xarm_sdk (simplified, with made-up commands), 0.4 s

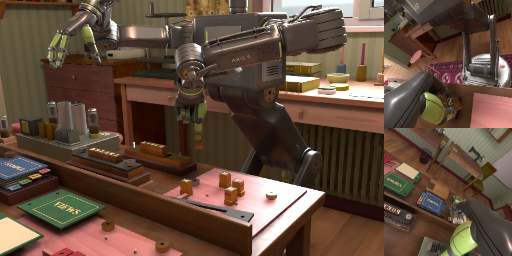R 562 -103 289, 0 0 -100, 100 0 0, 96, tips 15 -12 123, 21 106 124, 4 106 125, -13 107 122, -28 104 102. L 398 191 103, 0 0 -100, 66 75 0, 9, tips 15 -30 124, 15 -61 126, 7 -45 63, -10 -43 56, -22 -41 51. Base. Camera 1055 902 375, -65 -72 -25, -74 67 -3
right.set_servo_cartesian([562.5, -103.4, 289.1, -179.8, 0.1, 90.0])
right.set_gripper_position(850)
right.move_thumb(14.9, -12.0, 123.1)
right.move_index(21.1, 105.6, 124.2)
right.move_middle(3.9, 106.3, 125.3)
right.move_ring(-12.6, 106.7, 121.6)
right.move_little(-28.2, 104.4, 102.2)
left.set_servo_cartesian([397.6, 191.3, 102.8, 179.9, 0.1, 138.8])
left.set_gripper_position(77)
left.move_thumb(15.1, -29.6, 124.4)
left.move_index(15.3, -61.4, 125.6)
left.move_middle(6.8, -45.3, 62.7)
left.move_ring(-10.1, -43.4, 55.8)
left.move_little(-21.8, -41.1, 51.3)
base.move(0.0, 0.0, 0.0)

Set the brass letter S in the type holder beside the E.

right.set_servo_cartesian([562.4, -104.7, 288.9, -179.9, 0.0, 90.0])
left.set_servo_cartesian([415.0, 112.7, 99.5, 179.8, 0.4, 105.7])
left.set_gripper_position(0)
left.move_thumb(15.6, -38.3, 122.4)
left.move_index(16.4, -52.9, 123.2)
left.move_middle(6.8, -45.4, 62.9)
left.move_ring(-10.2, -43.7, 55.5)
left.move_little(-21.3, -41.2, 51.5)
base.move(-0.1, 0.1, 0.0)
